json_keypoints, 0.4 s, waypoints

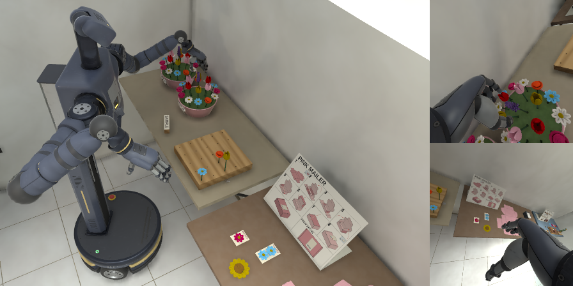R 329 -460 496, 0 0 -100, 100 0 0, 96, tips 15 -12 123, 21 106 124, 4 106 125, -13 107 122, -28 104 102. L 460 542 243, 1 -1 -100, -100 -9 0, 40, tips 15 -9 124, 15 -84 126, 6 -44 74, -10 -40 66, -21 -39 59. Base. Camera 486 -1147 1321, 4 71 -70, 100 0 7
{"right": {"points": [329.5, -459.7, 616.3, 271.5, -459.8, 496.3, 387.5, -459.8, 496.3], "thumb": [15.0, -12.1, 123.1], "index": [21.1, 105.7, 124.2], "middle": [4.0, 106.3, 125.3], "ring": [-12.5, 106.7, 121.6], "little": [-28.1, 104.4, 102.2]}, "left": {"points": [458.9, 543.9, 362.8, 429.7, 539.8, 242.7, 489.5, 545.0, 242.9], "thumb": [15.0, -8.8, 124.4], "index": [14.9, -84.0, 125.6], "middle": [6.5, -43.6, 74.4], "ring": [-9.6, -40.0, 65.6], "little": [-21.2, -39.4, 59.2]}, "base": [0.0, 0.0, 0.000]}

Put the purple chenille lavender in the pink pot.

{"right": {"points": [329.3, -459.8, 616.3, 271.3, -460.0, 496.3, 387.3, -459.9, 496.3], "thumb": [14.9, -12.0, 123.1]}, "left": {"points": [402.2, 534.1, 411.3, 372.7, 530.0, 291.2, 432.5, 535.1, 291.4], "thumb": [15.0, -8.6, 124.4], "index": [15.0, -83.8, 125.6], "middle": [6.5, -43.8, 73.9], "ring": [-9.6, -40.0, 65.7], "little": [-20.8, -39.6, 59.4]}, "base": [0.0, 0.1, 0.000]}
